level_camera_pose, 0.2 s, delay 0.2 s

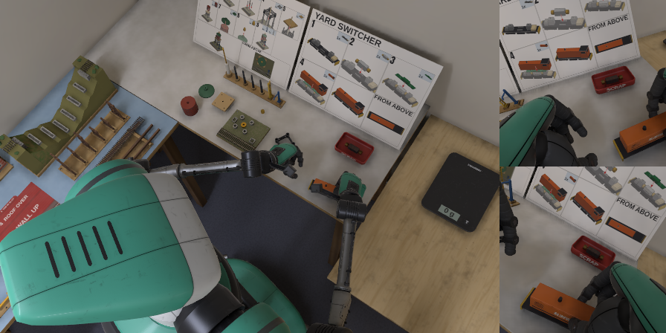R 120 1302 506, -26 95 15, 46 -1 89, 9, tips 16 30 125, 16 62 126, 7 45 62, -10 43 56, -22 42 51. L 7 1268 565, 31 94 -15, -44 0 -90, 14, tips 15 -27 124, 15 -67 125, 7 -44 74, -10 -40 66, -21 -39 59. Base. Camera 1349, -10 90 41, 99 11 0
R530825376474595515546499589009t500500500i500500500m500500500r500500500l500500500 L502817391531594485456500410014t500500500i500500500m500500500r500500500l500500500 B500500500

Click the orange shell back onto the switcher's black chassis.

R530824377474595515546499589000t502523493i503479492 L502817391532594485456500410014i500501500l499500500
